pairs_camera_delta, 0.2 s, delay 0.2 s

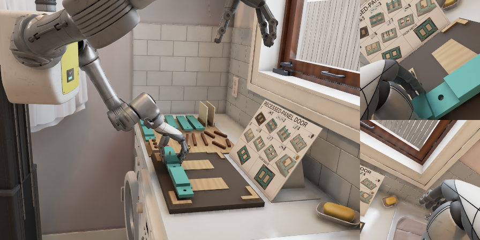R 155 -199 817, -5 96 28, 100 6 -3, 104, tips 9 -10 133, 25 112 135, 7 113 135, -11 113 131. L -28 147 1233, -4 96 28, -98 2 -21, 40, tips 14 -22 134, 25 -79 135, 7 -79 135, -11 -79 131. Base. Camera 560, 5 -96 -28

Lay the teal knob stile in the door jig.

R: position x=+0 y=+0 z=+0 rotation rx=-0.1 ry=+0.0 rz=+0.0 | L: position x=+2 y=+14 z=+3 rotation rx=-0.6 ry=+0.4 rz=+0.4 grip=-15 thumb thumb_x=+3 thumb_y=-43 thumb_z=-17 index index_x=-2 index_y=+25 index_z=-7 middle middle_x=-1 middle_y=+14 middle_z=-4 ring ring_x=+0 ring_y=+6 ring_z=-1 | base forward=+0 left=+0 turn_left=+0.0
